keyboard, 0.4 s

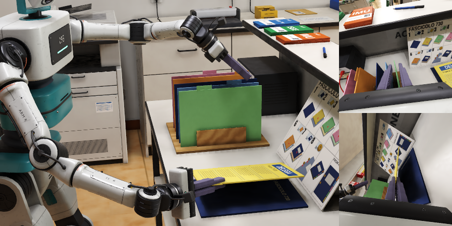R 112 701 1415, 75 14 65, 3 97 -23, 4. L 246 523 1890, 72 69 4, 5 0 -100, 24. Base. Camera 786, -1 33 95, 100 4 0

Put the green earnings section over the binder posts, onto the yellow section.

R> f8 s1 x3 L> d29 f37 w5 q3
